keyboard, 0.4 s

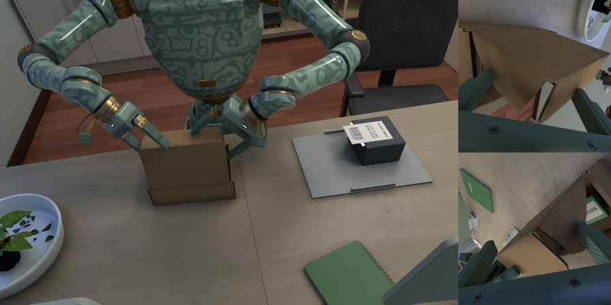R -229 560 584, 62 75 -21, -62 64 45, 108. L -88 584 615, -74 67 2, -67 -74 2, 109. Base. Camera 1510, -6 71 70, 100 8 0

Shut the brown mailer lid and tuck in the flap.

R> d7 f15 s7 i7 e4 j11 x1 L> r1 w1 e1 x1
